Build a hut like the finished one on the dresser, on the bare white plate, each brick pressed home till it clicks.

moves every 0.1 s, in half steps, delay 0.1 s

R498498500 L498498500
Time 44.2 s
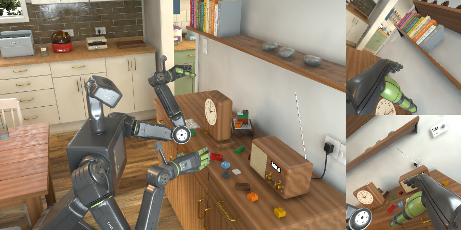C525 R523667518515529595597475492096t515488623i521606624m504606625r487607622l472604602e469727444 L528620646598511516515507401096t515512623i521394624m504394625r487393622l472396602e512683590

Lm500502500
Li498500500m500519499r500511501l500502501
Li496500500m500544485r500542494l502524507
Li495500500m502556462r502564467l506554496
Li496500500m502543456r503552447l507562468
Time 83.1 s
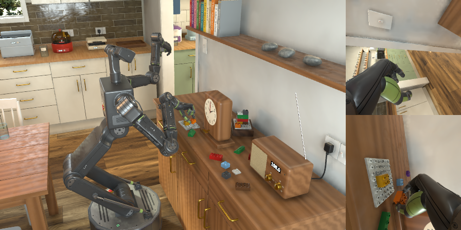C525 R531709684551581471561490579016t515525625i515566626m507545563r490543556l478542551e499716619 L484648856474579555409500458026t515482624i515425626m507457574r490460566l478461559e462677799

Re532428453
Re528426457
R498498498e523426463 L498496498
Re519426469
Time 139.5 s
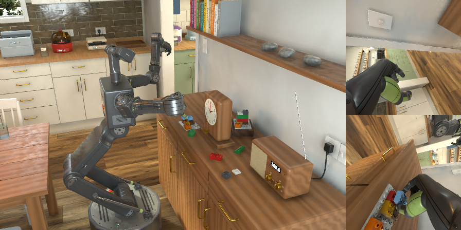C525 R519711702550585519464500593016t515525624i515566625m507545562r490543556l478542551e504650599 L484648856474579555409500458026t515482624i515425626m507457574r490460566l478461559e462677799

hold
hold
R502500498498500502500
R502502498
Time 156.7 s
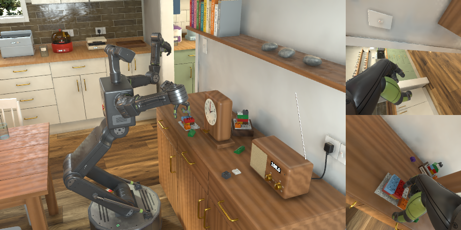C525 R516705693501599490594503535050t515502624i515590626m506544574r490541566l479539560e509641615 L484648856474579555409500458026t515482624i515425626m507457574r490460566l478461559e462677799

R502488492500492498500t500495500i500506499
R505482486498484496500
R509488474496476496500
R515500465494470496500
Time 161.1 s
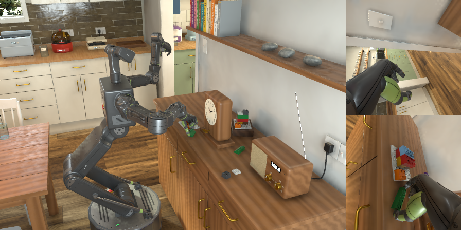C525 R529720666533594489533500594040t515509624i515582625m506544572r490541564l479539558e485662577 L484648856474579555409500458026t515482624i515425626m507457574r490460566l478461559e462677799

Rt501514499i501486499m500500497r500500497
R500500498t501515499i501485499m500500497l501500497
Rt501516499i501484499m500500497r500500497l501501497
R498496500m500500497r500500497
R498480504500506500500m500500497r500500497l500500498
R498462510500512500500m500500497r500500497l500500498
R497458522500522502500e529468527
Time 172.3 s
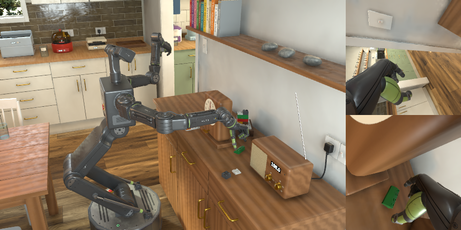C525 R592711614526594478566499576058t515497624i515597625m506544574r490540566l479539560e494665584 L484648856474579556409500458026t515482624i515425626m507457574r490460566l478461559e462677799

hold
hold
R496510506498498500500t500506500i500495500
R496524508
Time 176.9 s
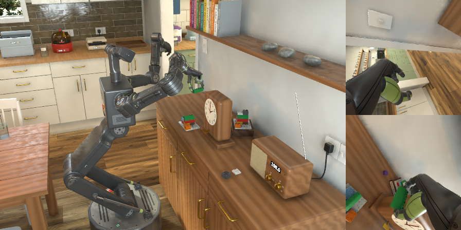C525 R535665692521594473587495548039t515510625i515584625m507545563r490543556l478542551e503628616 L484648856474579555409500458026t515482624i515425626m507457574r490460566l478461559e462677799

R452604550500510504500e529514563
R460602542498510504500e527518565
R467594533500508504500
R475580525500508504500
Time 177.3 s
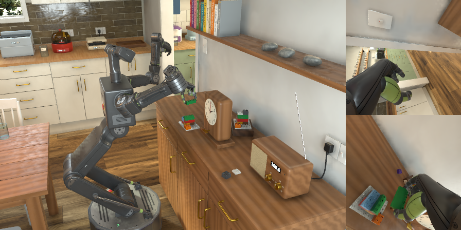C525 R526688702516594471591497542039t515510625i515584625m507545563r490543556l478542551e509632630 L484648856474579555409500458026t515482624i515425626m507457574r490460566l478461559e462677799

R481566517500506502500
R486550509500504502500
R492536504
R498518500500502500500
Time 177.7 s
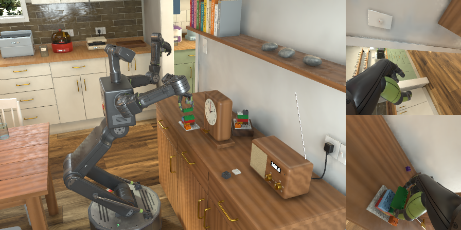C525 R523700705513595470592499539039t515510625i515584625m507545563r490543556l478542551e512637636 L484648856474579555409500458026t515482624i515425626m507457574r490460566l478461559e462677799

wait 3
R498498498
hold
R498500496
R498500494
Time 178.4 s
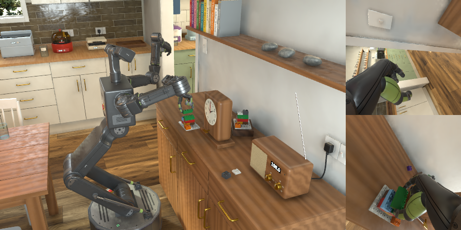C525 R523701705513595470592499538039t515510625i515584625m507545563r490543556l478542551e512637637 L484648856474579555409500458026t515482624i515425626m507457574r490460566l478461559e462677799

hold
hold
hold
R500502496498502502500
R502506492
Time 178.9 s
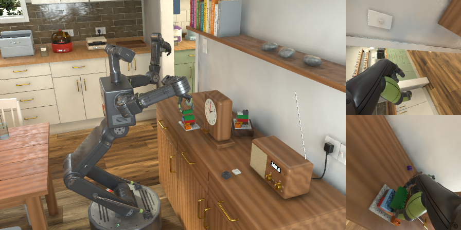C525 R523701705513594470593500538039t515510625i515584625m507545563r490543556l478542551e512638637 L484648856474579555409500458026t515482624i515425626m507457574r490460566l478461559e462677799

R500514494498500502500
R498520496t500515499
R498520498e502506508
R500516498
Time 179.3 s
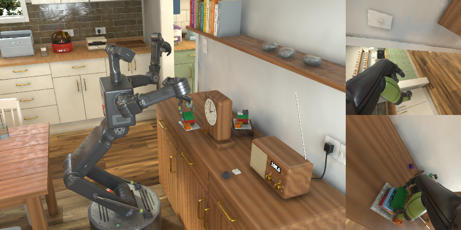C525 R524705704511594469593501537039t515510625i515584625m507545563r490543556l478542551e513639637 L484648856474579555409500458026t515482624i515425626m507457574r490460566l478461559e462677799

R500508498
hold
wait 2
R498500496500502500500
R498502494
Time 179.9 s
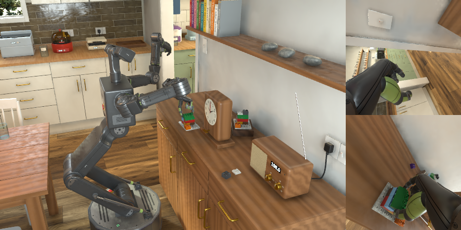C525 R524707704512594469593501537039t515510625i515584625m507545563r490543556l478542551e513640638 L484648856474579555409500458026t515482624i515425626m507457574r490460566l478461559e462677799

R500504494500502498500
R500502496
R498502498500500500500
R498502498
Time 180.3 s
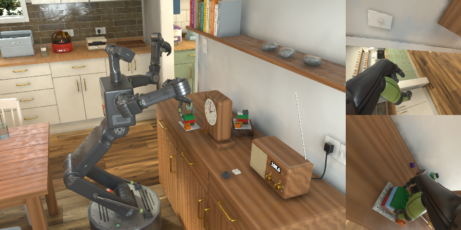C525 R524708704512594468593500536039t514511625i515584625m507545563r490543556l478542551e513640638 L484648856474579555409500458026t515482624i515425626m507457574r490460566l478461559e462677799

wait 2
Rt501507500i501492500
Rt501500500i500500501
R500498498t500498500i500502500
R500494496t500496500i500504500
R500480496t500493500i500507499m500499503r500499502l500499501
R496468496t500493500i500506500m500499506r501497503l501498505
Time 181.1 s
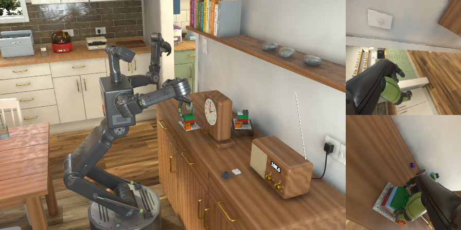C525 R524707704512594468593501536044t514507625i514587626m507545563r490543556l478542551e513640637 L484648856474579555409500458026t515482624i515425626m507457574r490460566l478461559e462677799

R477470487t501496500i501503500r500498506l500499503
R459480474m500500506r500499504l501498505
R455492470m500500506l500500503
R463502473r500500502l500500503e496492492
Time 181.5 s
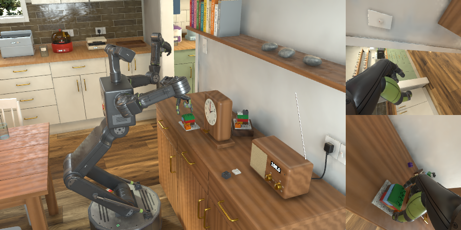C525 R518702701512594469593500536051t515502625i515592625m507544570r490540561l478540556e512637635 L484648856474579555409500458026t515482624i515425626m507457574r490460566l478461559e462677799

R479506487496504508500r500500502l500500502e498496502
R494508498493506516500r500500502e502504510
R494518504491506520500i500499500r500500502
R488530504493506520500r500500502l501500501
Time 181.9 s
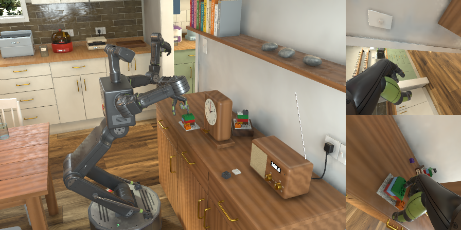C525 R514702699505594466594507534051t515502625i513593625m507544574r490540564l478540558e512637636 L484648856474579555409500458026t515482624i515425626m507457574r490460566l478461559e462677799

R486540503493506520500i504497501r500500502
R486546501493504520500i505495502
R488548498i506493503l500499501
R494542496497496516500i507490503
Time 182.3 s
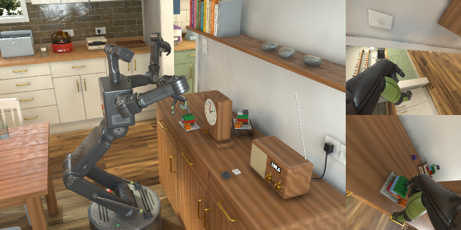C525 R512703700500593464595511528054t515502625i511599623m507544574r490540566l479540559e512637639 L483648855474579556409500458026t515482624i515425626m507457574r490460566l478461559e462677799

R508502502500500502500t500499500i508488503
R508500502i508487503
Ri505491502
Ri499501500
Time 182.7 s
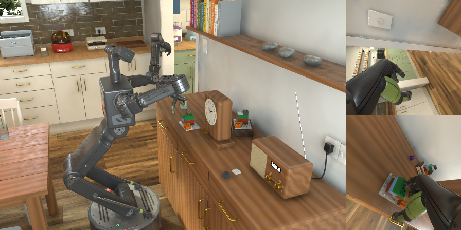C525 R514703701502593464596508527049t515502625i517588626m507544574r490540566l478539560e512637640 L485648856474579555409500458026t515482624i515425626m507457574r490460566l478461559e462677799

Ri499504500 L494494494
R498498492500496500500i499504499
R503486482504486492500i499503499
R507478476508482490500i499502499
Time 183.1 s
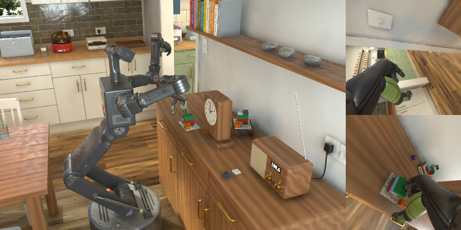C525 R513703700503593464595508530051t515501625i516591626m507544574r490540566l478539560e512636637 L484648856474579555409500458026t515482624i515425626m507457574r490460566l478461559e462677799

R503478484506488494500
R500486494i499500500
hold
hold
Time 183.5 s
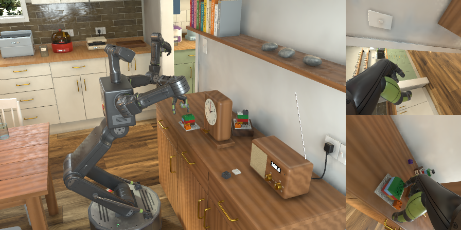C525 R515699697510594468593503537052t515501625i515593625m507544574r490540566l478539560e511635632 L484648856474579556409500458026t515482624i515425626m507457574r490460566l478461559e462677799

R498498498
hold
hold
hold
R500498496
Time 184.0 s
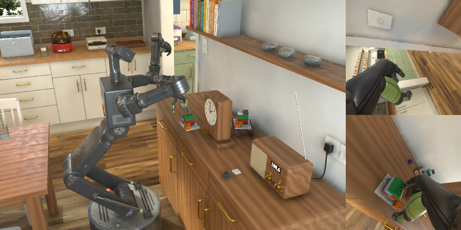C525 R514699697510594467593503537052t515501625i515593625m507544574r490540566l478539560e511635632 L484648856474579555409500458026t515482624i515425626m507457574r490460566l478461559e462677799

R500498494
hold
hold
hold
R504486488t500508500i500495500
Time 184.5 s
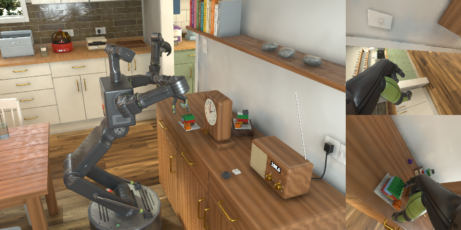C525 R515699697510594468593503537052t515501625i515593625m507544574r490540566l478539560e511635632 L484648856474579555409500458026t515482624i515425626m507457574r490460566l478461559e462677799

R509476472498496498500t500509500
R518474445496494498500t500503500i500495500
R529480421496494500500t500503500i500495500
R538486400496492500500t500501500i500497500e467520381
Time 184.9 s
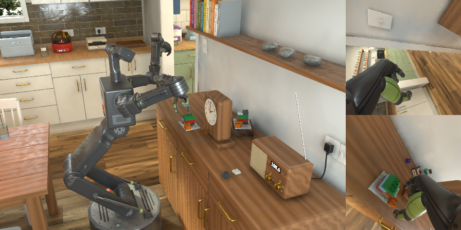C525 R518695689511593466592503540043t515508625i515587625m507544574r490540566l478539560e508636618 L484648856474579555409500458026t515482624i515425626m507457574r490460566l478461559e462677799

R541490386496492498500t500507500i500493500m500500499r500500499l501501498e453530370
R541492380496492498500t500500499i500498500m500500501r500500501l501500500e441546370
R541494380496494498500t500505500i500492500m500500499r500500499l500500499e431556379
R541494380496494498500t500498500i500501500m500500501r500500501l500500501e424564391
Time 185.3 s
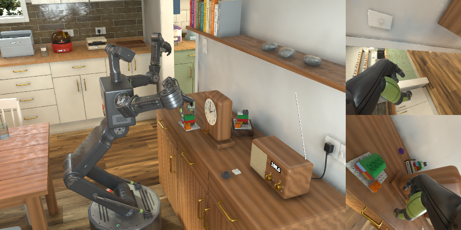C525 R527693664514592464589504545037t515511624i515582625m507544574r490540566l479539559e495645590 L484648856474579555409500458026t515482624i515425626m507457574r490460566l478461559e462677799

R541496380496494498500t500499500i500502500e418566405
R541498378496494498500
R541500378496494496500
R541504380496494496500
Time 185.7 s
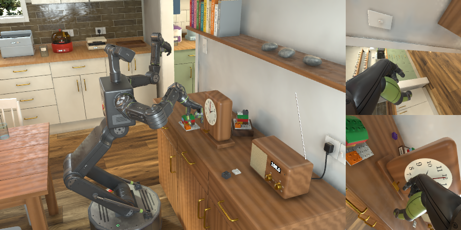C525 R537693637517591463587504549038t515510624i515583625m507544574r490540566l479539560e476661572 L484648856474579555409500458026t515482624i515425626m507457574r490460566l478461559e462677799

R541508380496494496500
R541512380496494494500
R541514382496492494500
R541516382496492494500e456540490
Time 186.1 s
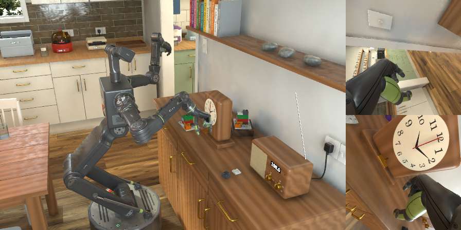C525 R547695610521590461585503552038t515510624i515583625m507544574r490540566l479539560e462671565 L484648856474579555409500458026t515482624i515425626m507457574r490460566l478461559e462677799

R541518382496492494500
R541518382496492494500
R539520382496494494500
R536520390496494494500
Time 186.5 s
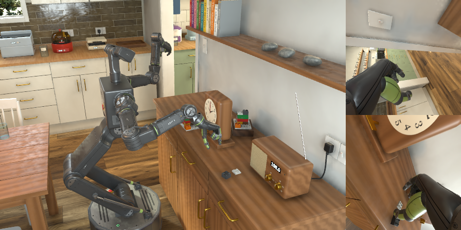C525 R556700584526588460582501557038t515510624i515583625m507544574r490540566l479539560e456676564 L485648856474579556409500458026t515482624i515425626m507457574r490460566l478461559e462677799

R534520397496494494500
R528522413496494494500
R521524431494494494500e508500502
R514528453e504502502
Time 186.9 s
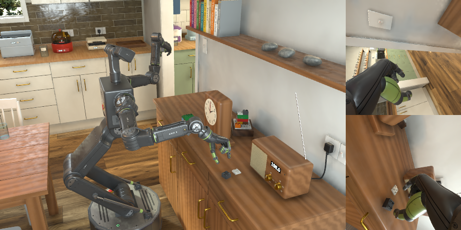C525 R564705562531586460580500561038t515510624i515583625m507544574r490540566l479539560e457675564 L485648855474579556409500458026t515482624i515425626m507457574r490460566l478461559e462677799

R507526474498498498500e504504502
R502514488
R498502498
hold
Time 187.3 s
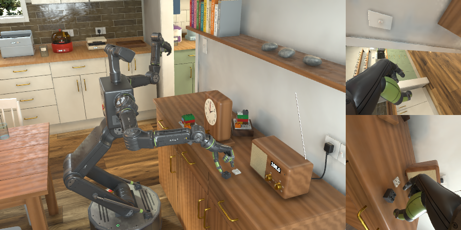C525 R565710556533585459579500562038t515510624i515583625m507544574r490540566l479539560e458676565 L485648855474579556409500458026t515482624i515425626m507457574r490460566l478461559e462677799

hold
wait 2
R498496504
R496496506
hold
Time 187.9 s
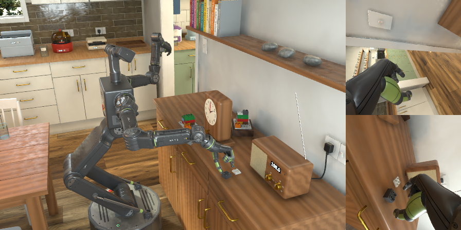C525 R565710557533585459579500562038t515510624i515583625m507544574r490540566l479539560e458676565 L485648855474579556409500458026t515482624i515425626m507457574r490460566l478461559e462677799

hold
hold
R498508504t500505500i500495500
R496520506
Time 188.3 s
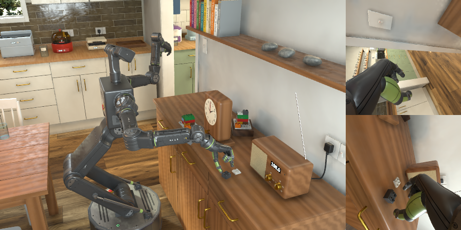C525 R565711557533585459579500562037t515511624i515582625m507544574r490540566l479539560e458676564 L485648855474579556409500458026t515482624i515425626m507457574r490460566l478461559e462677799

R496528504t500505500i500495500
R496530502t500504500i500495500
R498522502498500498500t500504500i500495500
R498516502i500495500
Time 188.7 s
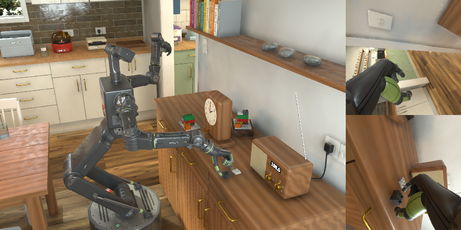C525 R565718558533585458579500562028t515517624i515576625m507544574r490540566l479539560e457676564 L485648855474579556409500458026t515482624i515425626m507457574r490460566l478461559e462677799

R498508502t500504500i500495500
Rt500504500i500495500
R498498502t500504500i500495500
R496500502t500504500i500495500
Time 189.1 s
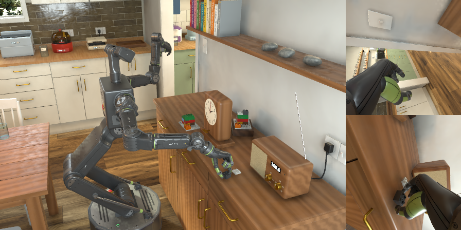C525 R565719558533585458579500562021t515521624i515570625m507544574r490540566l479539560e457676564 L485648855474579556409500458026t515482624i515425626m507457574r490460566l478461559e462677799

Rt500504500i500495500
R498498500t500504500i500495500
R498498500t500501500i500498500
Rt501506499i501493498m500500499r500500499l500500499
Rt501512497i502488496m500500497r500500497l500500497
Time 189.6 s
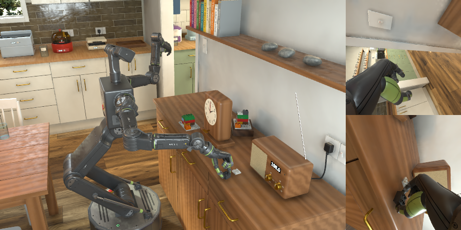C525 R565720558533585458579500562018t515523625i515567626m507544574r490540566l479539560e457676564 L485648856474579556409500458026t515482624i515425626m507457574r490460566l478461559e462677799

Rt501515496i502486495l501500497
R498494502i502487496m500500497r500500497
R494478512t501515496i502486496m500500497r500500497l501501498
R491462526500502502500t501515497m500500497l501500498
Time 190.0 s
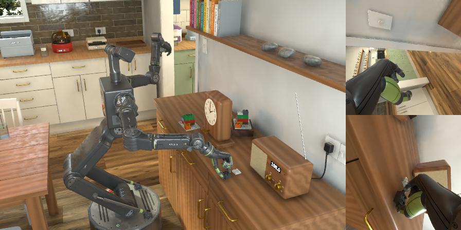C525 R565719558533585458579500562016t515524624i515566625m507544571r490540563l479539557e456676564 L485648855474579556409500458026t515482624i515425626m507457574r490460566l478461559e462677799

R482454551502506502500m500500497r500500497l500500498
R473454579502508502500m500500497r500500497l500500498
R464458602500508504500e496506500
R459462616500510504500m500500497r500501497l500501498e506500502
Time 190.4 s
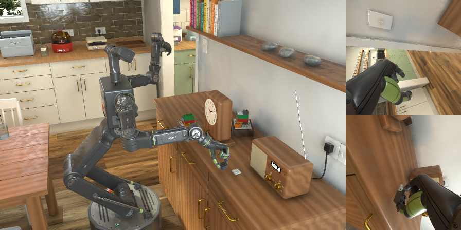C525 R561710571530585458581501558016t515524624i515566625m507544567r490540560l479540554e454677564 L484648856474579556409500458026t515482624i515425626m507457574r490460566l478461559e462677799

R457462622500510504500e512494502
R455464624500508504500m500500497l500501498
R455462622500506502500
R453464622500506502500m500501498r500501499
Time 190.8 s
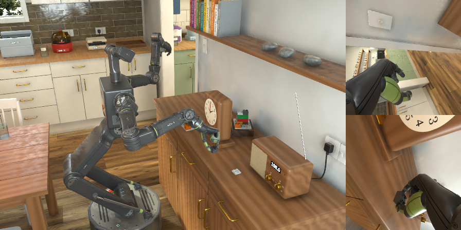C525 R551702598525586455585503553016t515525624i515566625m507544564r490541557l478541552e459674565 L484648856474579556409500458026t515482624i515425626m507457574r490460566l478461559e462677799

R453466620500506502500
R453470622500504502500
R453476622500504502500r499501499l500501499
R455482624500504500500e590428554
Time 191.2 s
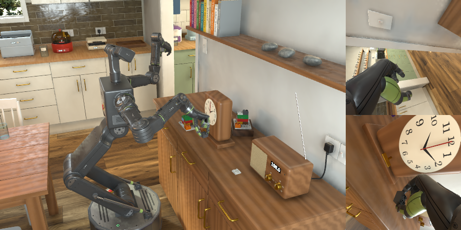C525 R541696625523586454587504550016t515525624i515566625m507545563r490542557l478541551e475663571 L484648856474579556409500458026t515482624i515425626m507457574r490460566l478461559e462677799

R457490626e593420570
R459492626500504498500
R463498626
R469502629502504498500
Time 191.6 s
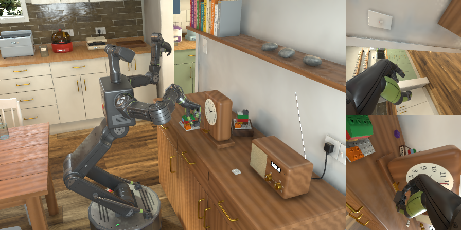C525 R532694652523585453588503548016t515525624i515566625m507545563r490542556l478542551e496646590 L485648856474579556409500458026t515482624i515425626m507457574r490460566l478461559e462677799

R477502631502508498500e578446649
R483502631502508498500e560456656
R489502623500508498500e542472650
R497506612500508496500e528488635
